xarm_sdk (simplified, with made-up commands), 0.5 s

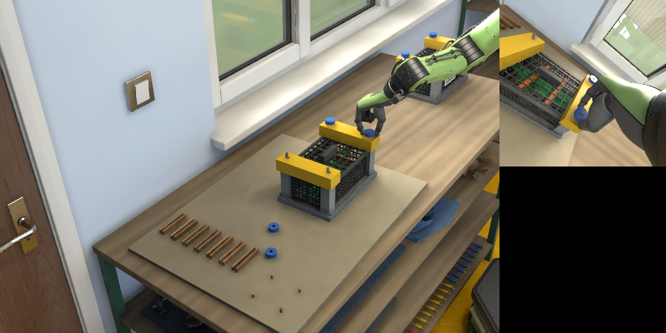R 472 -507 170, -1 0 -100, 5 -100 0, 11, tips 7 29 124, 21 63 126, 7 45 70, -10 41 62. Base. Camera 1778 205 1037, -62 -56 -55, -64 77 -6
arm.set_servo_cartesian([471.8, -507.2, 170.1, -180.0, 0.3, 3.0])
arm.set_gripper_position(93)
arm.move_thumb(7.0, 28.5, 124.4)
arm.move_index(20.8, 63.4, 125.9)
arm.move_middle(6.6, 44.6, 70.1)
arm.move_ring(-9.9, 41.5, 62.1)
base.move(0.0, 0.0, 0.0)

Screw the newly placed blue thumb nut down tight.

arm.set_servo_cartesian([471.0, -506.8, 170.0, -179.8, 0.3, 2.9])
arm.set_gripper_position(155)
arm.move_thumb(17.3, 22.7, 124.7)
arm.move_index(14.2, 69.3, 125.8)
arm.move_middle(6.6, 44.6, 69.3)
arm.move_ring(-9.9, 41.5, 62.2)
